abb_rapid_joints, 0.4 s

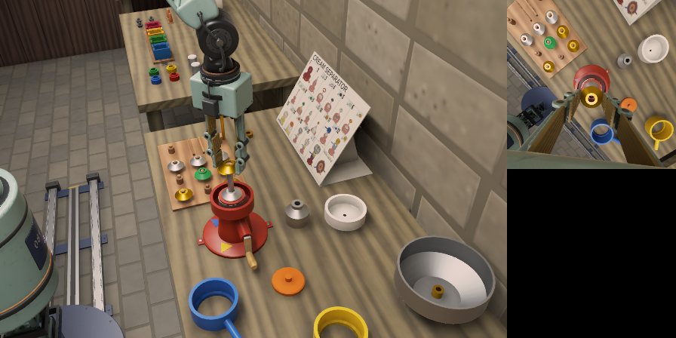R joints 5 30 120 1 30 -51, 660 -58 259, 0 1 -100, 71 -71 -1, 55. Torso joints 161. Camera 487 -977 974, 20 76 -62, 96 -28 -4
MoveAbsJ [5.4,29.6,120.4,0.6,30.1,-50.8], vmax, fine, tool0;
g_MoveTo 54.6;
Set_torso [161.3];

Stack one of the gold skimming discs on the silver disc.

MoveAbsJ [5.1,31.4,121.3,-0.4,27.3,-49.7], vmax, fine, tool0;
g_MoveTo 52.7;
